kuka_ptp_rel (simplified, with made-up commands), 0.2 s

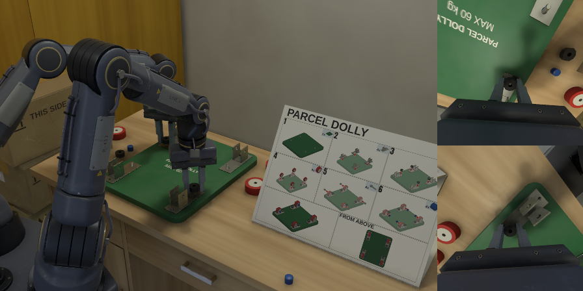R joints -41 28 -45 105 -1 54 -48, 435 -204 798, 0 0 -100, -74 67 0, 26. L joints -26 56 -7 58 -13 74 44, 583 18 797, 0 0 -100, -31 95 0, 25. Torso joints 337. Base. Camera -411 -912 1550, 70 52 -50, 59 -81 -2

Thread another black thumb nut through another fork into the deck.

R: PTP_REL {A1 -4.33, A2 2.44, A3 -6.57, A4 0.15, A5 4.97, A6 0.02, A7 18.27}
R: GRIP(21.8)
L: PTP_REL {A1 2.05, A2 -0.09, A3 4.39, A4 0.05, A5 -3.70, A6 0.41, A7 -20.42}
L: GRIP(21.8)
